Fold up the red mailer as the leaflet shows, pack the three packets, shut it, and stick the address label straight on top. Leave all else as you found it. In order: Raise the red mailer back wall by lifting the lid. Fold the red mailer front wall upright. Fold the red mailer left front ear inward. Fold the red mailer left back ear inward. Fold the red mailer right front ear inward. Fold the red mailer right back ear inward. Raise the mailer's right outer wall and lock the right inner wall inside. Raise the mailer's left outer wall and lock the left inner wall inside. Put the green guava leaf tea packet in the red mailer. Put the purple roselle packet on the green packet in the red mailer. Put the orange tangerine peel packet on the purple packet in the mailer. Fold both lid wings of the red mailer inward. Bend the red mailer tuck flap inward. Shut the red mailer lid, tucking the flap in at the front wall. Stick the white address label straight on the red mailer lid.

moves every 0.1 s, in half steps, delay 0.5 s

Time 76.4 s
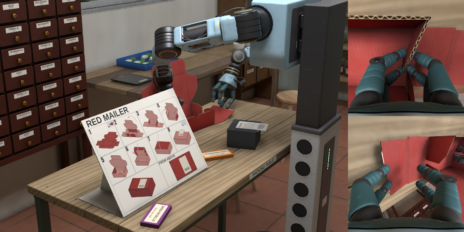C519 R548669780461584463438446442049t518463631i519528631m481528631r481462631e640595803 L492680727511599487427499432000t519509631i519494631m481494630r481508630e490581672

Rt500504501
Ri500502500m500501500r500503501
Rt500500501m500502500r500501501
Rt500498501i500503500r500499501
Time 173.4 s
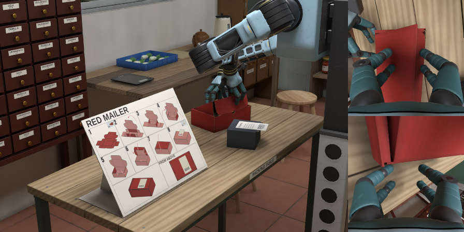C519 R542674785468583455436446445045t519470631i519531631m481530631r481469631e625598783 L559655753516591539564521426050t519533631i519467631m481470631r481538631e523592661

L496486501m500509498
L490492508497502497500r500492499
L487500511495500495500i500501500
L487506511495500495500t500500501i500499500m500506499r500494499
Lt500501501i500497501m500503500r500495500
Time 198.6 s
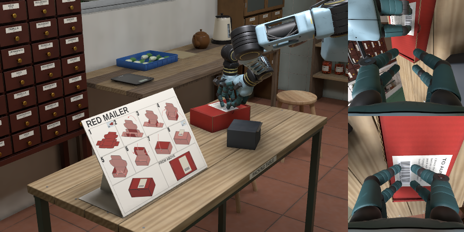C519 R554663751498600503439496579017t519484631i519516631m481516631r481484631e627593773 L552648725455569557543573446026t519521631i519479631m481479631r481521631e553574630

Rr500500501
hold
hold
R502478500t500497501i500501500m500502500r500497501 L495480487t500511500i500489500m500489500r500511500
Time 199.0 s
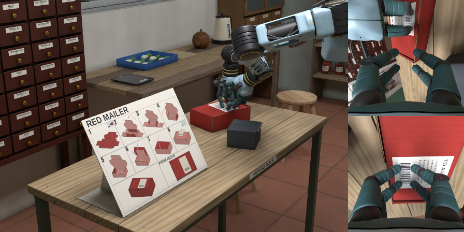C519 R554664750497600504439495579016t519484631i519517631m481516631r481484631e627593772 L552648725454568557543573446026t519521631i519479631m481479631r481521631e553574630

R505450503t500494501i500504500m500505500r500494501 L487462475
R514428509e511472531 L481448465
R527424515t500495500i500505500m500505500r500495500 L479444458e484456453
R545430527 L477444458e485452449
R559438536t500497500i500505500m500504500r500496500 L473446457e489454450
R570442545 L469448458e491454449
R575446548t500496500i500505500m500505500r500495500 L471450458e495460450
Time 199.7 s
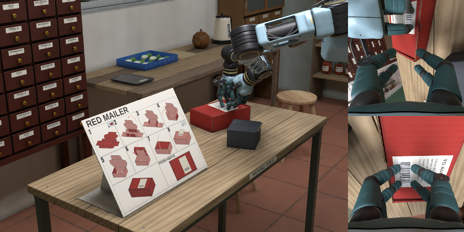C519 R554660751497600504439495579022t519480632i519519631m481519631r481481632e628592774 L551645723455569557543573446044t519530631i519471631m481471632r481530631e552571627

R579446551 L478464470e497470460
R579446551t500496500i500504500m500504500r500496500 Le499484479
R581446551t500497500i500503500m500503500r500497500
R575448548 L500498498
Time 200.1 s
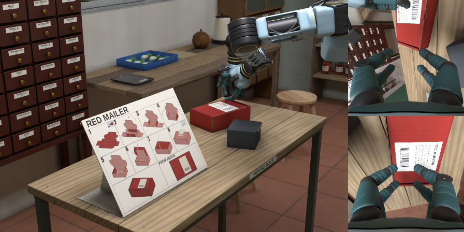C519 R560650754496600504439495579030t519476632i519523631m481523631r481477632e633588780 L547637717455568557543573446048t519532631i519468631m481469632r481532631e550565621

R555462535
R530478519m500501500
hold
hold
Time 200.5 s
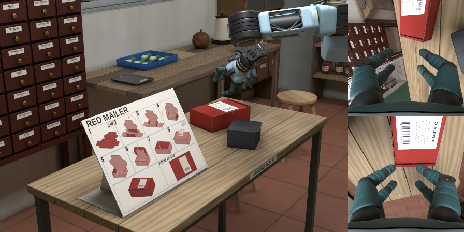C519 R573640763496600504439494579040t519472632i519528631m481528631r481472632e648580790 L543630712455569557543573446048t519532631i519468631m481468632r481532631e549560614

hold
hold
hold
L503498497
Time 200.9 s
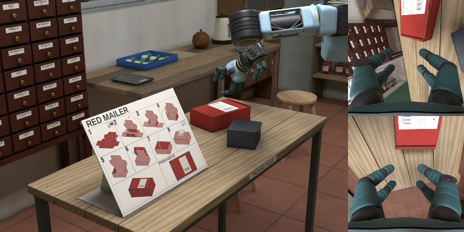C519 R581635768496600504439495579043t519471632i519529631m481529631r481471632e655576792 L543630712455569557543573446048t519532631i519468631m481468632r481532631e549560614

hold
hold
hold
hold
L503498497
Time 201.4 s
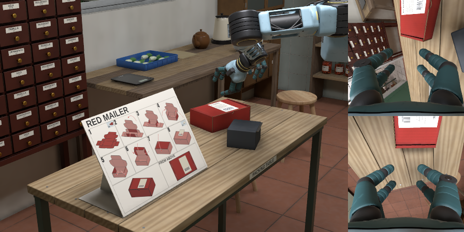C519 R582635769497600504439495579043t519471632i519529631m481530631r481471632e655575792 L543630712455569557543573446048t519532631i519468631m481468632r481532631e549560614

hold
hold
hold
hold
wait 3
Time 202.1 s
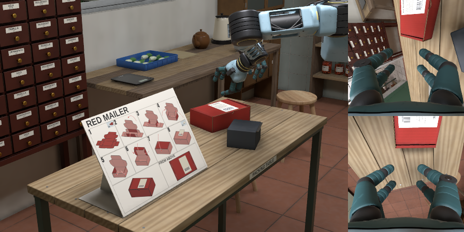C519 R581635769497600504439495579043t519471632i519529631m481530631r481471632e655575792 L543630711455569557543573446048t519532631i519468631m481468632r481532631e549560614

hold
hold
hold
hold
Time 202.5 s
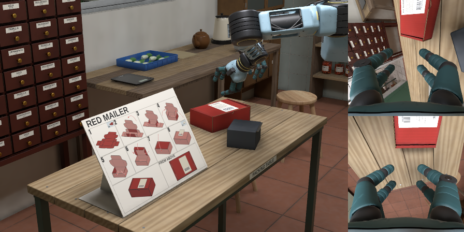C519 R581635769497600504439495579043t519471632i519529631m481530631r481471632e655575792 L543630711455569557543573446048t519532631i519468631m481468632r481532631e549560614

hold
hold
hold
hold
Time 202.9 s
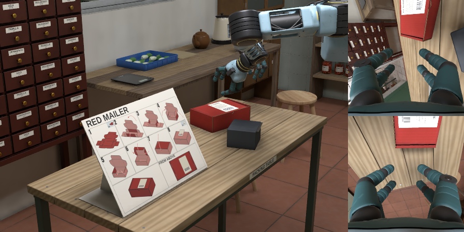C519 R581635769497600504439495579043t519471632i519529631m481530631r481471632e655575792 L543630711455569557543573446048t519532631i519468631m481468632r481532631e549560614

done
